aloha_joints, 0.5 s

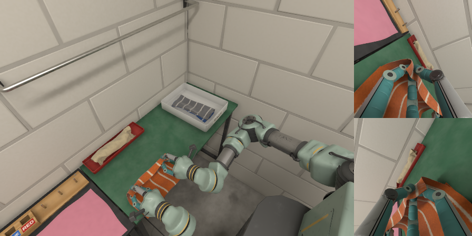R joints 66 28 -98 116 24 -107 -49, 600 -87 913, 96 1 -30, -30 0 -96, 0, tips 0 -4 147, 0 10 143, -9 6 147. L joints 30 17 -49 115 4 -90 -100, 599 86 912, 95 1 -30, 30 1 95, 0, tips 0 7 148, 7 -5 148, -5 -5 149. Torso joints 348. Base. Camera 260 215 1625, 45 -53 -72, -78 -62 -3
[0.520, 0.295, -0.852, 2.012, 0.062, -1.575, -1.738, 0.00, 0.000, 0.007, 0.148, 0.007, -0.005, 0.148, -0.005, -0.005, 0.149, 1.159, 0.494, -1.702, 2.020, 0.413, -1.860, -0.860, 0.00, 0.000, -0.004, 0.147, 0.000, 0.010, 0.143, -0.009, 0.006, 0.147, 0.348, 0.000, 0.000, 0.000]

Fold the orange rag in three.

[0.488, 0.319, -0.891, 1.987, -0.026, -1.499, -1.700, 0.15, 0.000, -0.013, 0.136, -0.017, 0.010, 0.130, 0.019, 0.011, 0.130, 1.117, 0.488, -1.730, 1.993, 0.335, -1.851, -0.834, 0.08, 0.000, 0.014, 0.136, -0.010, -0.006, 0.134, 0.013, -0.008, 0.131, 0.348, 0.000, 0.000, 0.000]
